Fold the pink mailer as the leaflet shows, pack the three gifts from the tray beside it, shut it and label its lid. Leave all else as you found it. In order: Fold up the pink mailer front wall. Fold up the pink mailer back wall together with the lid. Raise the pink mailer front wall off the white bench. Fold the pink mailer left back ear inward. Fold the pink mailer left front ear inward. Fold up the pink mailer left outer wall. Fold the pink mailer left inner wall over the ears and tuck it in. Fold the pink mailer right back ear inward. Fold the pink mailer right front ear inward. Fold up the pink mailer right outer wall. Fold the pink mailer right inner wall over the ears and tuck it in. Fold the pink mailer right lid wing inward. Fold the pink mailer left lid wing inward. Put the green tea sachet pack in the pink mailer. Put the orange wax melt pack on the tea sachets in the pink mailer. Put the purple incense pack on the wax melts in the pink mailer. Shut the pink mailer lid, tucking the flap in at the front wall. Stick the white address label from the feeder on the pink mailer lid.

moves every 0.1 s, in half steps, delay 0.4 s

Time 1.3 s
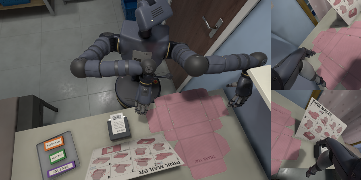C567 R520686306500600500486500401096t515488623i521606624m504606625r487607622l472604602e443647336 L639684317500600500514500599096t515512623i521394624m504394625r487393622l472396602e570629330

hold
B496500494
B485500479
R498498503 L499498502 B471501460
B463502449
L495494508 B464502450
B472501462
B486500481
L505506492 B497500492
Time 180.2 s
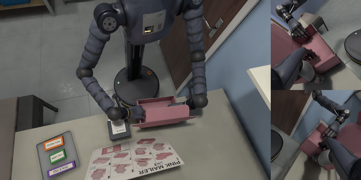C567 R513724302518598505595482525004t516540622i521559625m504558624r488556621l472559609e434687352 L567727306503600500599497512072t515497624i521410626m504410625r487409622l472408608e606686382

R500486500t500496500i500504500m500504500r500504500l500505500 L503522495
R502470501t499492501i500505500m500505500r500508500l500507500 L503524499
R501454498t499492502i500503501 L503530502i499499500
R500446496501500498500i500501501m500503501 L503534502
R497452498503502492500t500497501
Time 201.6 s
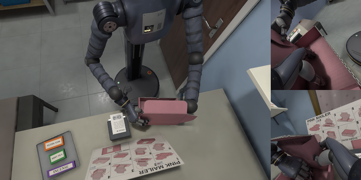C567 R525698287587549494502483401003t514542622i520560625m504560623r488560621l473560609e437697378 L552729302498600498600502504091t515510623i521403626m505404624r487400621l472401605e600682374

R495506475502484501500 L484530499503486495500
R495506475500486500500 L485530497503486495500
R493506474500486500500 L483530496503486495500
R495506475502486501500 L485530497503486495500
R495506475502486501500e502486468 L485530497505486496500
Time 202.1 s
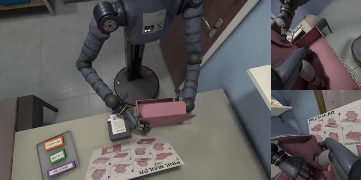C567 R523698282587549505515484403003t514542622i520560625m504559624r488559620l473559609e428689365 L548729301498600499599502517094t515512623i521401626m504404624r487400621l472401605e598684375

R496506476500486500500e504490472 L487528499505486496500
R496506483 L491528499
hold
Rt499513495m500494497l500499500
hold
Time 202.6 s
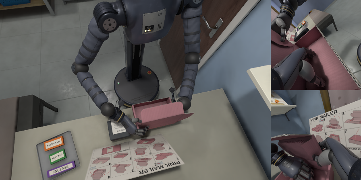C567 R522698278586549516528484405003t515542622i520560625m504559624r488559620l473559609e427685357 L544729299498600498596503529095t513512623i521401626m504402624r487400621l472401605e596685376

hold
R500506496502500501500
R502506497503502502500t499509497i500491497
R502506497505502503500t499506498i501493498m500496497r500501501
R502506497506502502500t499504499i501496499m500497499
R502506497506502502500t500502500i500498500m500499500r500500499
Rt500500499i499501500m500501500r500500499l500501500
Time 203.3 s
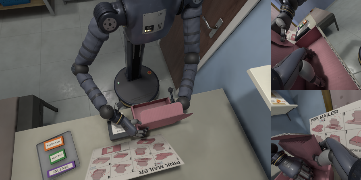C567 R521698277585549517528484405003t515542622i520560625m504559624r488559620l473558609e427684356 L543729299498600498595503530095t514512623i521401626m504403624r487400621l472401605e596685376

R503506499503502502500t500499500i499502500m500502500r500502500l500503500
R503504499506504502500t500501500i499500500m500499500r500499500l500501500
R501504498506504502500t501500500i500500499m501500500r500501500l500501500
R499504497504502500500t501497500i500503500m500503500r500504500l500503500
R497504498t501486500i500511500m500510500r500510500l499509500
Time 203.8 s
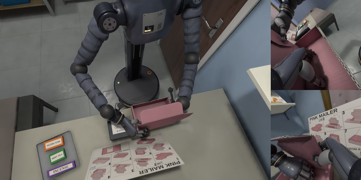C567 R522698277585550518527488404006t514540622i521561625m504560624r488560620l473559609e426683355 L543729299498600498595503530095t514512623i521401626m504403624r487400621l472401605e596685376

R492504497502500501500t501489501i500505501m500507501r500505501l500508500
R485502497t501483500i500508500m500510501r500508501l500510500
R483502496t501487500i501503500m500504501r500504501
R483504496t501485500i501505500m500505500r500507500l500508500
R483504496t501489500i500504500m500503500r500505500l500506500
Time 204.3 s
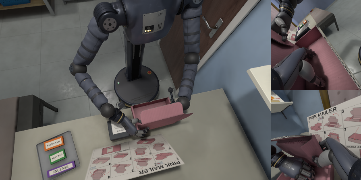C567 R521698278585550518525492404026t515528623i520569625m504569624r488568621l472568609e425682355 L543729299498600498595503530095t514512623i521401626m504403624r487400621l472401605e596685376

R481504497t500493500i500505500m500504500r500505500l500505500
R477502495t500500501i500506500m500505500r500505500l500505500
R470502488t499503501i500504500r500504500l500504500
R465504484t500504501
R463504483
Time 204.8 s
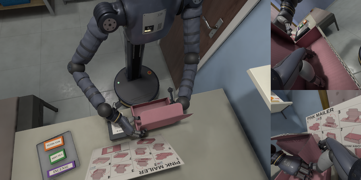C567 R516698278585550518525492404052t516509623i521576625m504576625r487577622l473579609e422681357 L543729298498600498595502530095t514512623i521401626m504402624r487400621l472401605e596685376

R465502484502500501500t500505500i500496500m500496500r500496500l500496500 Lt501489502i500503500m500503501r500508500l500506503
R455502485503500502500t500505500i500495500m500495500r500495500 L506520506t501479503i499509501m500506502
R448502493503496507500t500505500i500495500m500495500r500495500l500496500 L509508508505502496500t502466503i499515502m500509502
R460500515505490518500t500504499i500498500m500499500l500497500 L512492510504504498500t503458500i499519501m500513501
R481498540507486526500t500510498i500495499m500498499r500499500l500498500 L514474511502504501500t503464498i500516500r500502500l500501500
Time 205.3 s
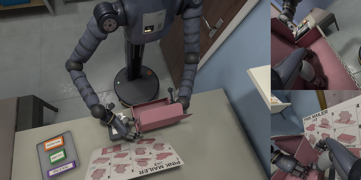C567 R508698276585550518525492403052t515513625i521580625m504580625r487580622l473583609e420679359 L543729299498600498595502530095t514512623i521401626m504402624r487401621l472401605e596685376

R492498557509484530500t500502500i500499500m500499500 L510454521497502512500t502475494i500514498m500511499r500507500l500506501
R495498563508482531500t500505500i500496500m500498500 L506440532492500523500t499517500i501497499m500504500r500508500l499505501
R495498563508482531500t500496501i500502501m500500501 L507432538492500528500l500503500
R496498562509482530500i500502500 L516424534493500529500t499520502r500503500l499499499e554502535
R499500557509482530500 L534428532495496523500e564492534
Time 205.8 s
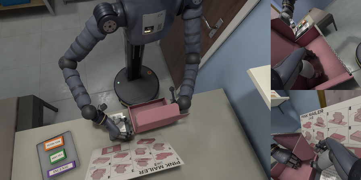C567 R498699280575561526533501405035t515523623i521573625m504574625r487575622l473577609e410669358 L545725300498600499596502528036t516469623i520422626m504414625r487409621l473409609e600686378

R506500554508484531500 L557440530497490512500l499497499
R519502548503488533500 L576464530502484501500
R533504541497492531500 L587484527507478493500t500499500r500502500l499496498
R552508531489498531500 L570492517513476494500t500494500i500502500m500501500l499499498
R567510522484502532500 L546494506521474501500t500498500m500502500l499494498
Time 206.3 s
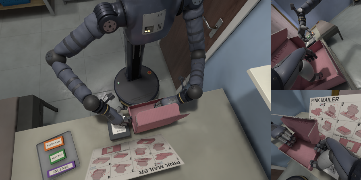C567 R496699297549576542545519413039t515520624i521574625m504574625r487575622l473577609e405656355 L550706309476597492592525529056t515488624i521418626m504418625r487417621l473418611e613687389

R573510516482504531500 L533494500525472506500t500496500i500502500l500500498
R574510514481504530500 L532494499525472506500t500502500l500500499
R574512514481502530500 L531492501525472506500l500502500
R573518509483502530500 L529492502525472506500t500502500
R569534492489504524500 L531492501523472505500
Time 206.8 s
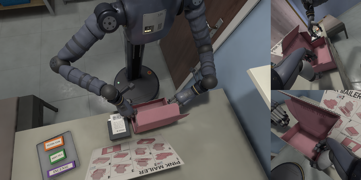C567 R510701307520591535539526412040t515520624i521574625m504574625r487575622l473577609e417666344 L568702315478598500582519554051t515485624i521419626m504419625r487419621l472415609e622685396

R568552475494506517500 L530494498522472507500
R566564464499508513500 L528494494523472508500
R559566460501508510500 L526494493523472508500
R548562459500506507500 L526492488517474511500
R535554461500504504500 L528494487511474516500
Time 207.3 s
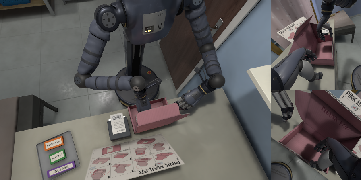C567 R528709306499597523530522407040t515520624i521574625m504574625r487575622l473577609e445679334 L576700315470594514564509576052t515486624i521420626m504419625r487419621l472417609e625684397

R519540470 L526494486506472520500
R509526479 L525496483502472523500
R502516489 L523496479501472524500
R499512497 L522496476501472524500
R500514500 L522498476499470523500
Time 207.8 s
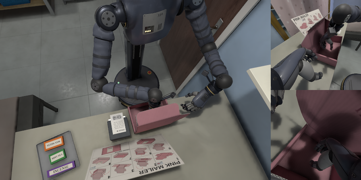C567 R540724296493597524524525406040t515520624i521574625m504574625r487575622l473577609e460682332 L583697312453587518542504591052t515486624i521420626m504419625r487419621l472417609e625684399

R500518500 L523498475499470523500
R499522502m500501500 L521498475501472524500
R498530503 L522498474501472524500
R497534505m500503500 L523500472501472524500
R497534505i501504502m500505501 L521502471501472524500
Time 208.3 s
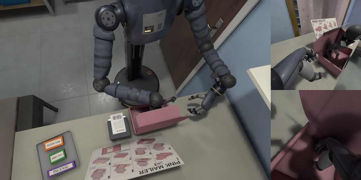C567 R540727294494597523524524406039t515520624i521573625m504573625r487575622l473577609e461683332 L588696306434575504517510598052t515486624i521420626m504419625r487419621l472417609e623688403

R496534507i501506503 L519502470501472524500
Ri501507503m500508502 L517504466500472522500
Ri501509503m500509502 L515508443499480516500
Ri501510503m500510502 L517510425501490510500
Ri501511503 L510508444
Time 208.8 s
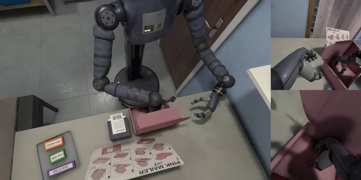C567 R541728293496598520524520405035t515519624i521569624m504570624r487575622l473577609e460683333 L593694298419556483486510599052t515486624i521420626m504419625r487419621l472417609e618692406

Ri502512503m500510502 L503506476
Ri502513502m500511502
Ri502514502
Ri502515502m499511502
Ri502515502
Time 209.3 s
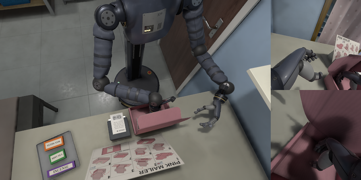C567 R541728293497598520524520405036t515519625i520569625m504571625r487575622l473577609e460683333 L596695286416549475476508597052t515486624i521420626m504419625r487419621l472417609e614691398

Ri502516502 L503506492
Ri502517502m499511502 L505508489
Rm499511502 L505508489
Ri503518501 L504506491
Rm499511502
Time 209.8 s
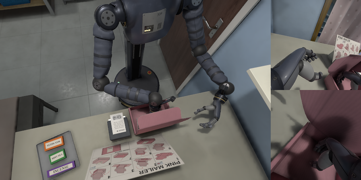C567 R541728293496598520524520405037t515519625i521570625m504573625r487575622l473577609e460683333 L596695287417550475476508597052t515486624i521420626m504419625r487419621l472417609e614691398

Ri503519501
Ri503519501
Ri503519501 L499506483
Ri503520501 L488510459501498498500
L474510448
Ri503520501 L463510462
